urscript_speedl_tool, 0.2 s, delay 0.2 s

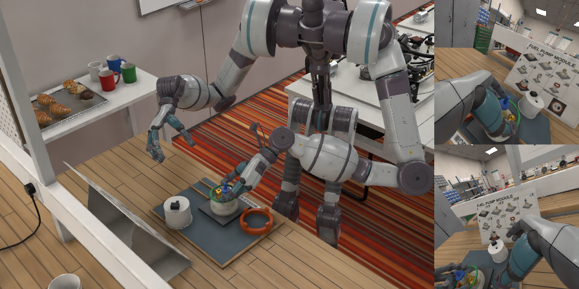R -215 985 1414, 46 64 -61, -80 -1 -60, 103, tips 21 -4 153, 30 120 154, 6 119 154. L -53 1073 1288, -79 61 7, 7 -2 100, 42, tips 22 -16 153, 22 -101 154, 9 -56 79. Camera 1175, -4 57 82, 100 7 0

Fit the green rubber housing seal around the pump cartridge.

speedl(in_tool([0.000, 0.000, 0.000, 0.00, 0.00, 0.00]), a=5) # right
rq_move(34) # right
set_thumb([0.000, 0.000, 0.000]) # right
set_index([0.000, 0.000, 0.000]) # right
set_middle([0.000, 0.000, 0.000]) # right
speedl(in_tool([-0.018, 0.000, 0.016, 0.00, 0.00, 0.00]), a=5) # left
rq_move(199) # left
set_thumb([0.000, 0.000, 0.000]) # left
set_index([0.000, 0.000, 0.000]) # left
set_middle([0.000, 0.000, 0.000]) # left
